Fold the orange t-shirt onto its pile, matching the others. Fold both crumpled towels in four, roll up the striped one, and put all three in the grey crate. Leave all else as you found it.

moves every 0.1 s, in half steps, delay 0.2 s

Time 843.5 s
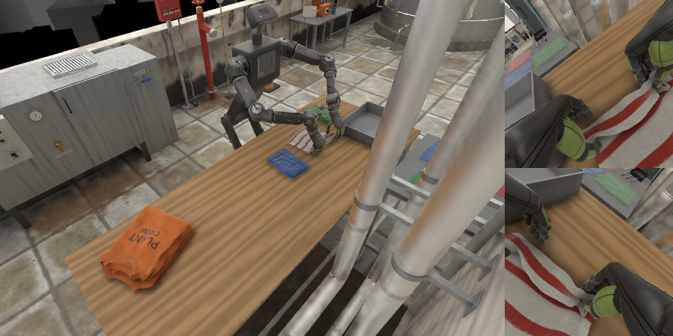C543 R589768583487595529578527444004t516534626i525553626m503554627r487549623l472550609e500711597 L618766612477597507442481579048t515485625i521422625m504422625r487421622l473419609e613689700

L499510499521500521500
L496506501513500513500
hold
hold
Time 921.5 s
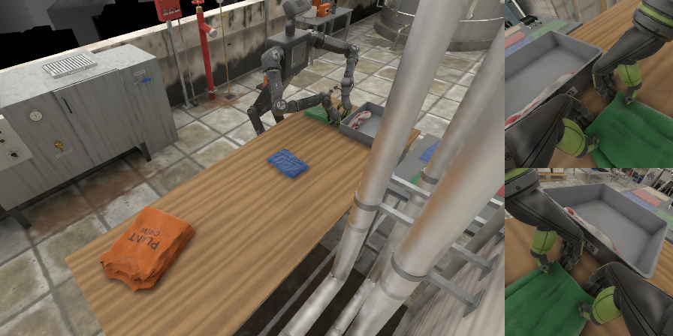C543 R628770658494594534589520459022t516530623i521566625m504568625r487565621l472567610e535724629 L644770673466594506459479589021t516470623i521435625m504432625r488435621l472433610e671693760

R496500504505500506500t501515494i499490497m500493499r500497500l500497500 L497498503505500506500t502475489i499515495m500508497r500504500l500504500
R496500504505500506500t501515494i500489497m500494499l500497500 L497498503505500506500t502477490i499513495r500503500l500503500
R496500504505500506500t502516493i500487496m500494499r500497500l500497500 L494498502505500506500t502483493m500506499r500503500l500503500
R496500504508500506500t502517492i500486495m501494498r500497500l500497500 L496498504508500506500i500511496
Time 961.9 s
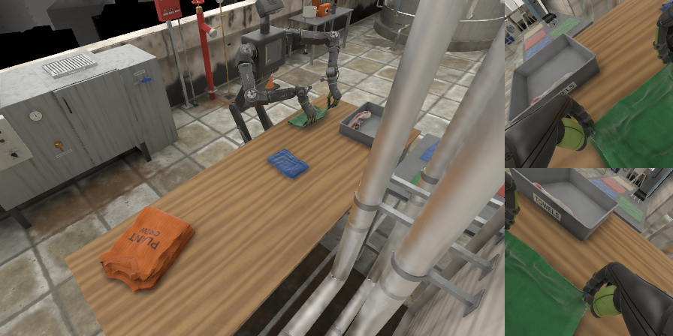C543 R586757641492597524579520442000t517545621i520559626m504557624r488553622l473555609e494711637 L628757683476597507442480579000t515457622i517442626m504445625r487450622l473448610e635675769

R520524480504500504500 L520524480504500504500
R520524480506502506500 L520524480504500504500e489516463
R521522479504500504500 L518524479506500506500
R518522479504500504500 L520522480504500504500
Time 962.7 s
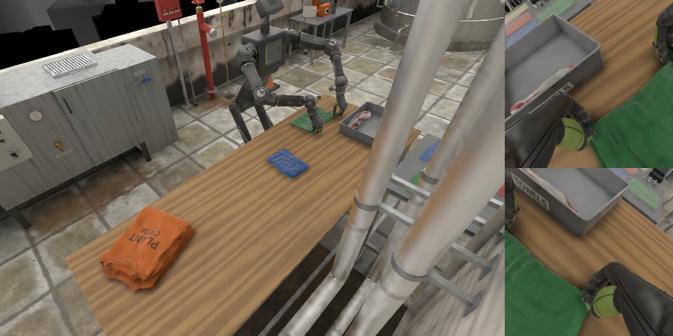C543 R595769632485594532577532445000t517545622i520559626m504557624r488553622l473555609e508710641 L637769674468593515445468577000t515457622i517442626m504445625r487450622l473448610e631684755

hold
hold
hold
hold
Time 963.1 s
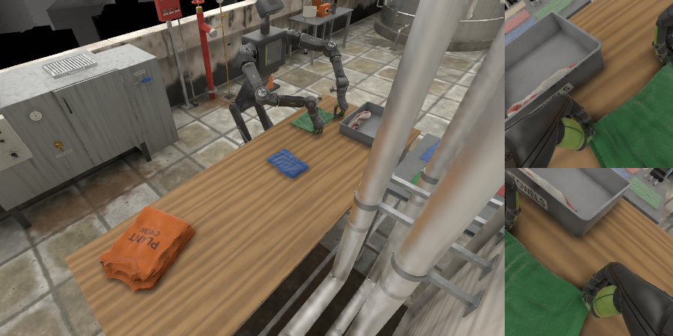C543 R596769632484594532577532445000t517545622i520559626m504557624r488553622l473555609e509710641 L638769673467593515445468577000t515457622i517442626m504445625r487450622l473448610e630685754

hold
R499498501
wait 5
R494488506 L493490507
R489480508 L490480513499500499500
R483470514499500499500 L484470518497500497500
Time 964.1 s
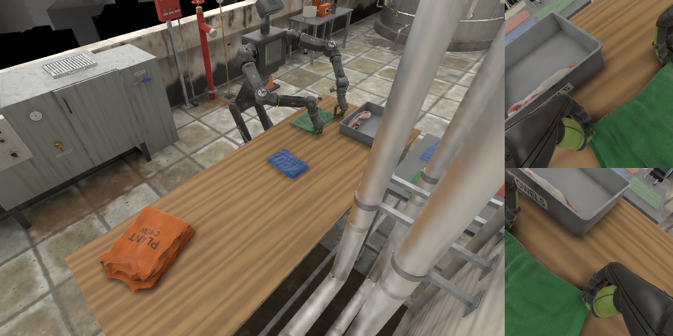C543 R596769632484594532577531445000t517545622i520559626m504557624r488553622l473555609e508710641 L637769674467593515445468577000t515457622i517442626m504445625r487450622l473448610e631684755

R479464518497500497500 L480464523
R476460521 L479460524499500496500
R476460521499500499500 L479460524
R479462521499500499500 L479460521499500499500e507468521
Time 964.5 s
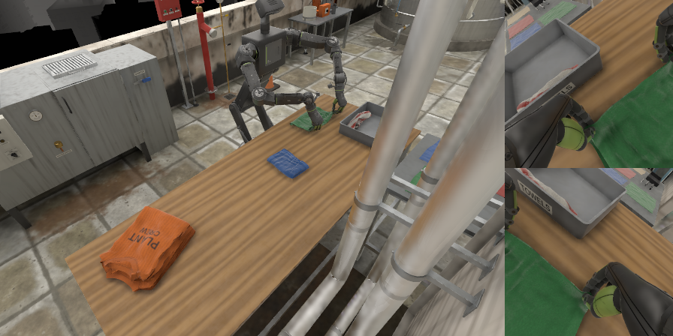C543 R592762635486594530577529444000t517545622i520559626m504557624r488553622l473555609e502710638 L634762678470594514444471577000t515457622i517442626m504445625r487450622l473448610e633679761

R477464523499500499500 L479462521499500499500
R477462523497500497500 L477462523497500497500
R476464524 L476464527
R476462524500500497500 L476462524499500499500
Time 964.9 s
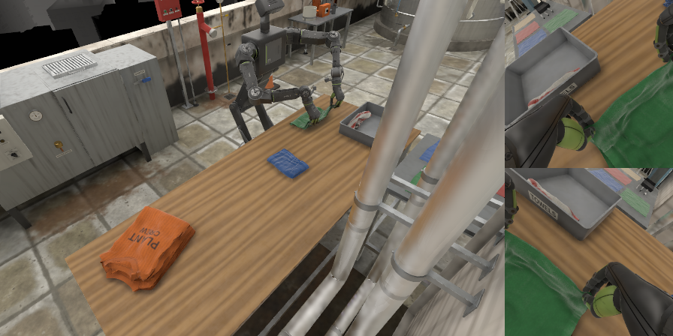C543 R588755639487595528578527443000t517545621i520559626m504557624r488553622l473555609e498708637 L630755682471595513443473578000t515457622i517442626m504445625r487450622l473448610e635673765

R476462524500500497500 L476464524499500499500
R476464524499500499500 L476462524497500497500
R477464523499500499500 L476464524
R477464523499500499500 L476464524499500499500
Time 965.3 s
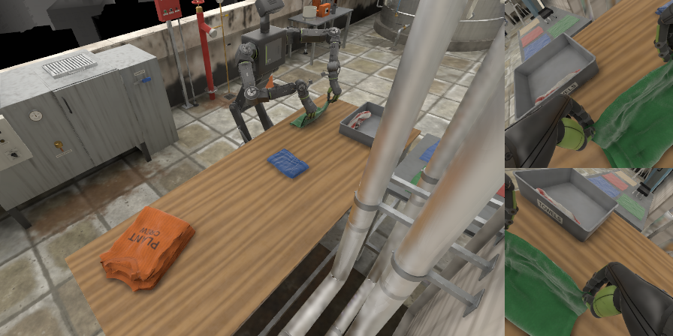C543 R582746645490596527578525443000t517545621i520559626m504557624r488553622l473555609e492706634 L625746688473596510443475578000t515457622i517442626m504445625r487450622l473448610e636668773

R477464525499500499500 L476464524499500499500
R476464524 L476464524499500499500
R476464524499498499500e492486489 L474466525e499478518
R476464524 L474464525499500499500
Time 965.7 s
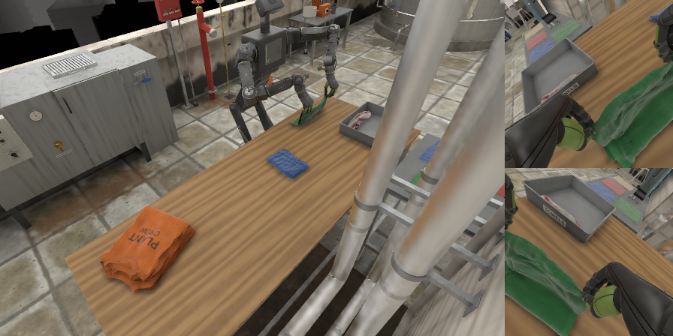C543 R577739650491596526578523442000t517545621i520559626m504557624r488553622l473555609e489704633 L620739692474596509442477578000t515457622i517442626m504445625r487450622l473448610e636665779

R474464525499500499500 L474464525
R476462527 L474464523499500499500
R474466525499500499500 L474468525499500499500
R476466524 L474466525
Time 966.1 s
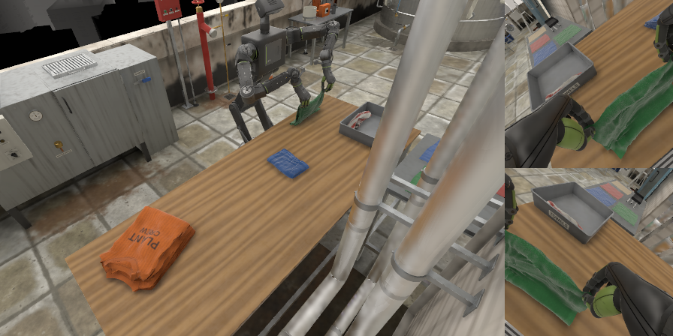C543 R572731655492597525579521442000t517545621i520559626m504557624r488553622l473555609e487702631 L614731698475597508442479579000t515457622i517442626m504445625r487450622l473448610e636661784

R474466525499500499500 L474466525499500499500
R474466525 L474466525
R474466525 L474466525
R474466525 L474466525
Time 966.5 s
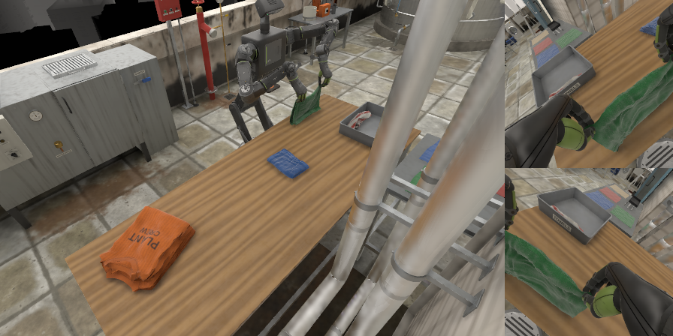C543 R567724660493597523579519442000t517545621i520559626m504557624r488553622l473555609e486699630 L609724703476597506442481579000t515457622i517442626m504445625r487450622l473448610e635659789

R474466525 L474466525
R474466525 L474468525e493482513
R476468524 L474470525e493482513
R479474521e503478494 L479474521e494486511
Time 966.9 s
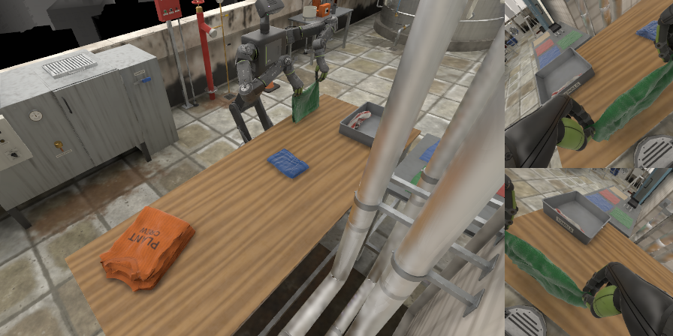C543 R561717666493597523579519442000t517545621i520559626m504557624r488553622l473555609e487697629 L604717708476597506442481579000t515457622i517442626m504445625r487450622l473448610e634655793

R484480516e501474493 L484480516
R491490508 L490490507
L496496501
hold
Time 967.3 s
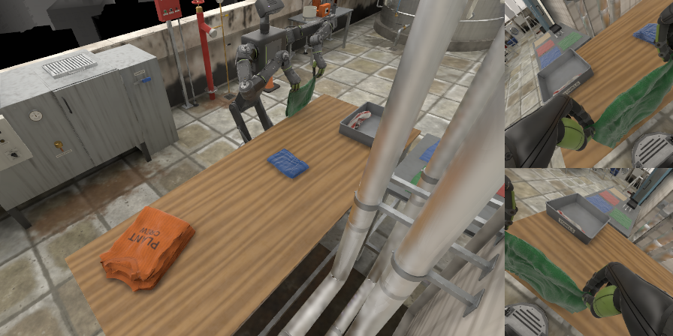C543 R558714669493597523579519442000t517545621i520559626m504557624r488553622l473555609e487693628 L600714712476597506442480579000t515457622i517442626m504445625r487450622l473448610e633653796

hold
hold
hold
hold
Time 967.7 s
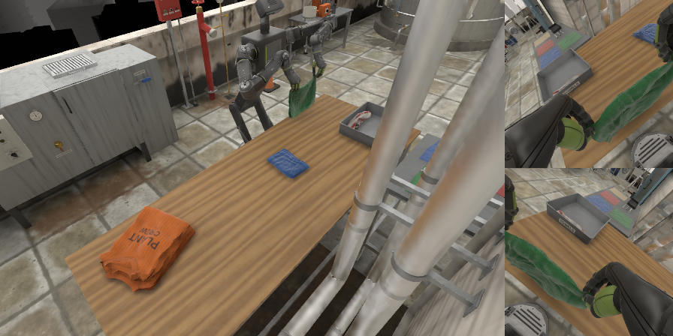C543 R558714669493597523579520442000t517545621i520559626m504557624r488553622l473555609e487693628 L601713711476597507442480579000t515457622i517442626m504445625r487450622l473448610e633653796

hold
L499498501
hold
hold
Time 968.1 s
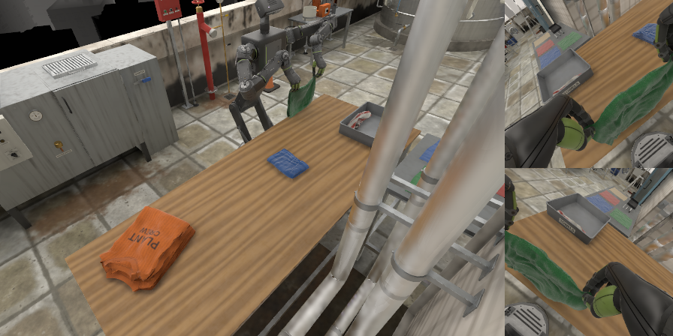C543 R558714669493597523579520442000t517545621i520559626m504557624r488553622l473555609e487693628 L600713711476597507442480579000t515457622i517442626m504445625r487450622l473448610e633653796

hold
hold
hold
hold
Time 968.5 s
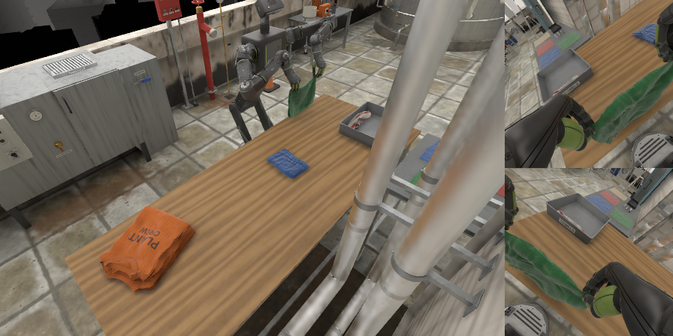C543 R558714669493597523579520442000t517545621i520559626m504557624r488553622l473555609e487693628 L601714711476597507442480579000t515457622i517442626m504445625r487450622l473448610e633653796

hold
hold
hold
hold
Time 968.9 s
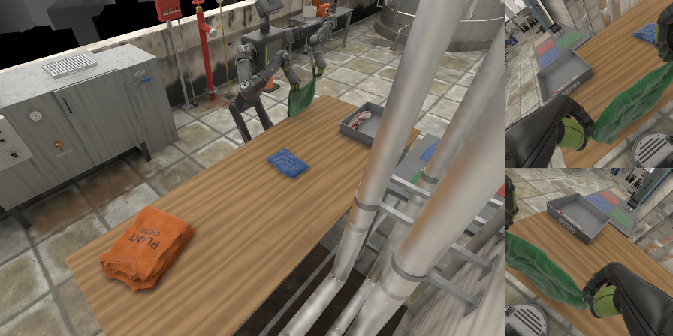C543 R558714669493597523579520442000t517545621i520559626m504557624r488553622l473555609e487693628 L601713711476597507442480579000t515457622i517442626m504445625r487450622l473448610e633653796

hold
hold
hold
hold
